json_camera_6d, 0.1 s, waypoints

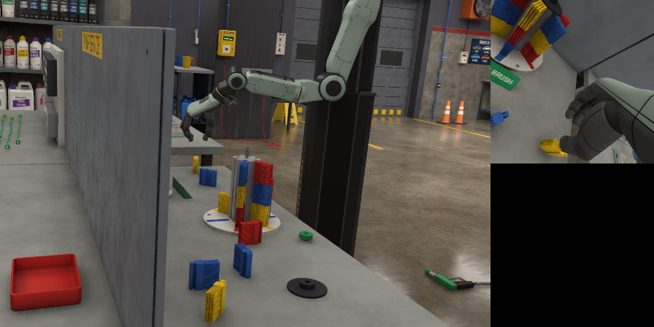R -174 -101 1915, -10 85 52, -99 -5 -10, 33, tips 19 30 149, 31 82 150, 9 82 150, -13 48 80. Base. Camera 510, 7 -97 -23
{"arm": {"position": [-0.174, -0.101, 1.915], "rotation": [0.061, 0.525, -0.849, -0.994, -0.049, -0.102], "gripper": 0.033, "thumb": [0.019, 0.030, 0.149], "index": [0.031, 0.082, 0.150], "middle": [0.009, 0.082, 0.150], "ring": [-0.013, 0.048, 0.080]}, "base": [0.000, 0.000, 0.000]}

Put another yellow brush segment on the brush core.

{"arm": {"position": [-0.185, -0.076, 1.976], "rotation": [0.061, 0.533, -0.844, -0.993, -0.052, -0.105], "gripper": 0.033, "thumb": [0.020, 0.030, 0.149], "index": [0.031, 0.082, 0.150], "middle": [0.008, 0.082, 0.150], "ring": [-0.013, 0.048, 0.079]}, "base": [0.000, 0.000, 0.000]}
